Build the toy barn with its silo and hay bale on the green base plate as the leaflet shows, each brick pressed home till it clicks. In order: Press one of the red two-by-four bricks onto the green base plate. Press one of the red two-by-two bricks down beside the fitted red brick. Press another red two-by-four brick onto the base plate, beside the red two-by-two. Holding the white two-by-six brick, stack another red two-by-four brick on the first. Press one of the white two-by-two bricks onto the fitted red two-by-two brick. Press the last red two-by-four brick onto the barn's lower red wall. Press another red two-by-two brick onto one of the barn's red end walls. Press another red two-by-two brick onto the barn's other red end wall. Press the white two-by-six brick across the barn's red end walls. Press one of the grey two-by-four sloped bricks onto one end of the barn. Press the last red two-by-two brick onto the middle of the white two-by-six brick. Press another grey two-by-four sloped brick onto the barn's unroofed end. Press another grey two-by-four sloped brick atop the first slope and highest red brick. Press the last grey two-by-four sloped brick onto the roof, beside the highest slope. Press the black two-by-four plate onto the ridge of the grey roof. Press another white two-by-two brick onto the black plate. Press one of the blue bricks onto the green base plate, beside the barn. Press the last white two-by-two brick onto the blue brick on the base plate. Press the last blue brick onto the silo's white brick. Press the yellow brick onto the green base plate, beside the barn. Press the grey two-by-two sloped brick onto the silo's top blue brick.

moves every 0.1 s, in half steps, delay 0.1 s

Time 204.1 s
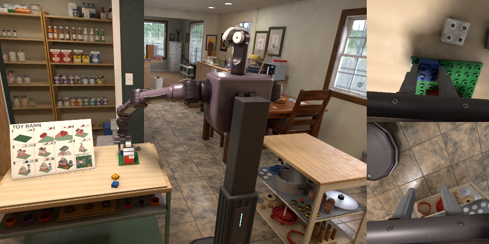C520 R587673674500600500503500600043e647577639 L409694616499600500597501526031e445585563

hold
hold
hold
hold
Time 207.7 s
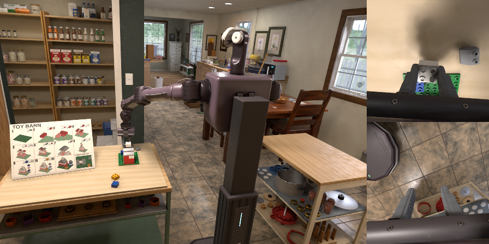C520 R587673674500600500503500600043e648577639 L411685624499600500598501521031e446581566

L493504444502490498500
L499512472
hold
hold
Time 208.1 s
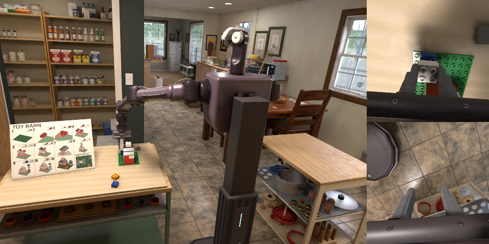C520 R587673674500600500503500600043e647577639 L409686617500600500597500525031e443580560

hold
hold
hold
L502504498500498500500
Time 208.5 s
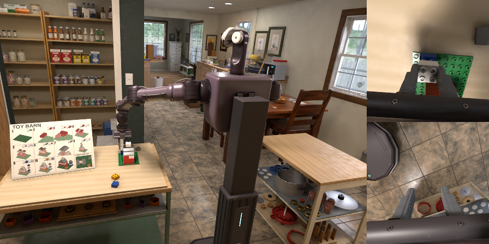C520 R587672673500600500503500600043e648577639 L409686617500600500597500525031e443580560

L502510498
L502510500
L502506498
L503502495
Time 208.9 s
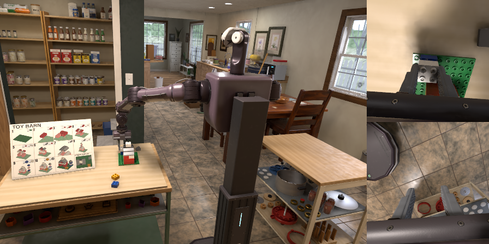C520 R587673674500600500503500600043e647577639 L409688617500600500597500526031e444582561

L503500495
L504502497
L504504499
L504508499
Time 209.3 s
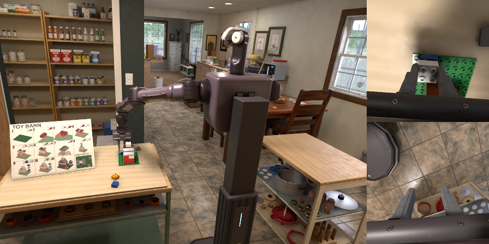C520 R587672673500600500503500600043e647577639 L409689616500600500597500526031e444582561

L504514499
L504518499
L504522499
hold
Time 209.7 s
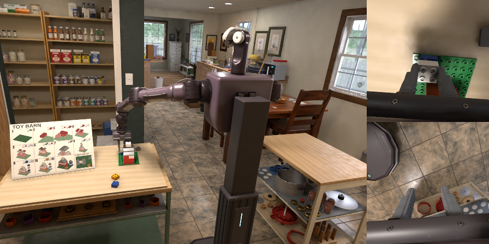C520 R588672673500600500503500600043e647577639 L409689616500600500596500526031e445583563

hold
L504512497
L504502497
L504492497
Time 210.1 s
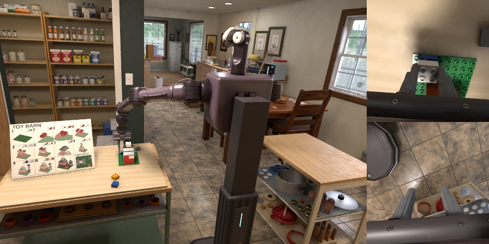C520 R587673674500600500503500600043e647577639 L409689616500600500597500526031e444582562

L504482499
L506482497
L505488495
hold
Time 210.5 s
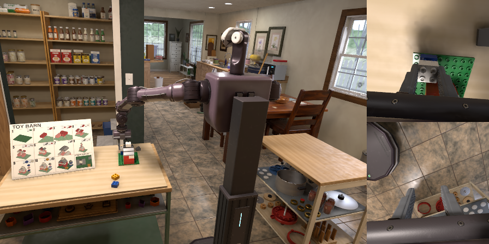C520 R587672673500600500503500600043e648577639 L409686617500600500597500526031e443581560

hold
hold
hold
L504502499
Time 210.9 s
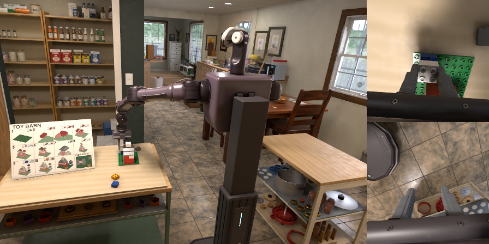C520 R587673674500600500503500600043e647577639 L409686617500600500597500526031e443581560

L504506501
L504506501
L504504499
L504504497
